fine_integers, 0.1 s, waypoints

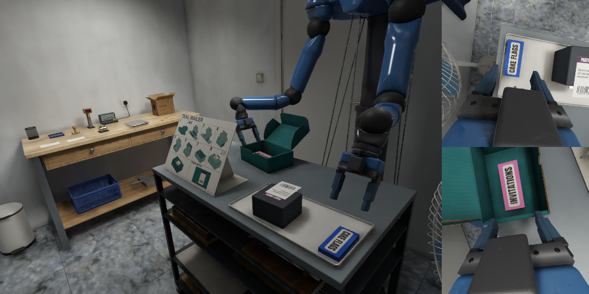R 508 -225 84, -3 54 -84, 100 5 0, 82. L 621 468 118, 48 12 -87, 24 -97 1, 71. Base. Camera 1144 865 500, -37 -87 -33, -90 42 -9
50798,-22459,8382,-18398,-19407,-5350,8160,62088,46820,11778,-29602,-3695,-7837,7082,0,0,0

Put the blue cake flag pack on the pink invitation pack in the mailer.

50652,-22304,7144,-18507,-19406,-5201,8201,62768,48598,8655,-29461,-3978,-7832,7082,0,-1,6
